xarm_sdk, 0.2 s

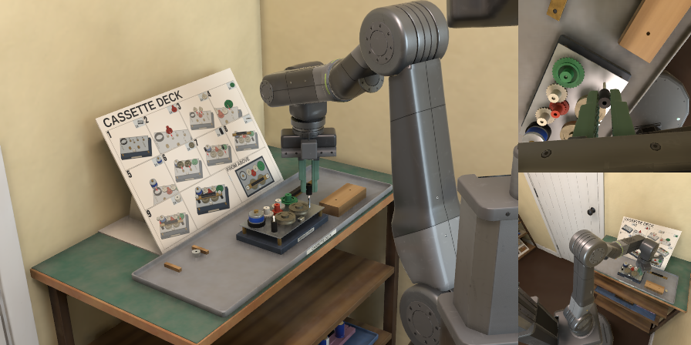R 492 162 891, 0 0 -100, -11 -99 0, 12. Base. Camera -882 353 1531, 91 -6 -40, -8 -100 -4
arm.set_servo_cartesian([491.8, 162.3, 890.9, -180.0, 0.1, -6.4])
arm.set_gripper_position(92)
base.move(0.0, 0.0, 0.0)

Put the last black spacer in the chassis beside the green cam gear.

arm.set_servo_cartesian([491.4, 162.8, 881.3, -180.0, 0.1, -7.9])
arm.set_gripper_position(53)
base.move(-0.1, 0.0, 0.0)
